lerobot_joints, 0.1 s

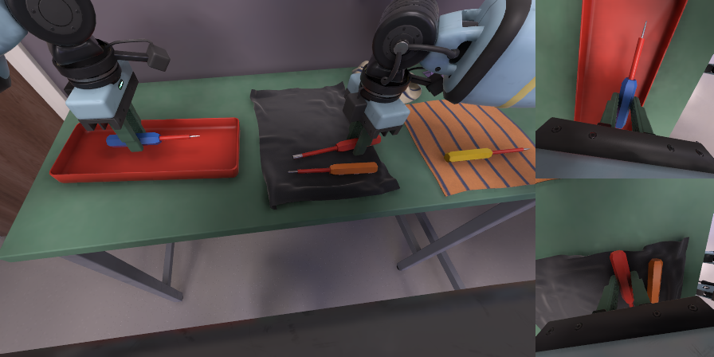R joints 124 46 -90 105 -89 91 -37, 514 -223 25, -1 -1 -100, -99 -11 1, 22. L joints 134 38 -96 98 99 -90 -33, 534 186 70, -1 1 -100, -100 4 1, 22. Torso joints 313. Base. Head -7 56. Camera 214 -9 381, 55 -7 -83, -12 -99 0
{"right_j1.pos": 123.8, "right_j2.pos": 45.9, "right_j3.pos": -89.7, "right_j4.pos": 105.2, "right_j5.pos": -89.1, "right_j6.pos": 91.2, "right_j7.pos": -37.3, "right_grip.pos": 20, "left_j1.pos": 134.2, "left_j2.pos": 38.2, "left_j3.pos": -96.1, "left_j4.pos": 98.5, "left_j5.pos": 98.6, "left_j6.pos": -90.1, "left_j7.pos": -32.6, "left_grip.pos": 20, "t1.pos": 312.9, "forward.pos": 0.0, "left.pos": 0.0, "turn_left.pos": 0.0, "pan.pos": -6.9, "tilt.pos": 56.1}

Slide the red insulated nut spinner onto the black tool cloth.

{"right_j1.pos": 123.7, "right_j2.pos": 43.9, "right_j3.pos": -89.5, "right_j4.pos": 103.8, "right_j5.pos": -89.1, "right_j6.pos": 91.2, "right_j7.pos": -34.6, "right_grip.pos": 17, "left_j1.pos": 134.2, "left_j2.pos": 38.2, "left_j3.pos": -96.1, "left_j4.pos": 98.5, "left_j5.pos": 98.6, "left_j6.pos": -90.1, "left_j7.pos": -32.6, "left_grip.pos": 8, "t1.pos": 312.9, "forward.pos": 0.0, "left.pos": 0.0, "turn_left.pos": 0.0, "pan.pos": -6.9, "tilt.pos": 56.1}
